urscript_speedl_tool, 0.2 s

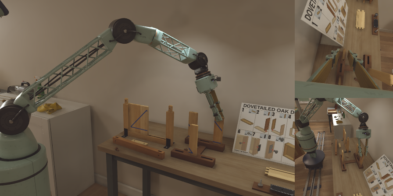R 414 465 1347, 37 90 -23, -52 -1 -85, 36. Base. Camera 673, 0 26 97, 100 0 0

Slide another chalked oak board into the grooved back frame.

speedl(in_tool([-0.022, 0.002, 0.046, 0.00, 0.00, 0.00]), a=5)
rq_move(203)
set_base([0.000, 0.000, 0.00])
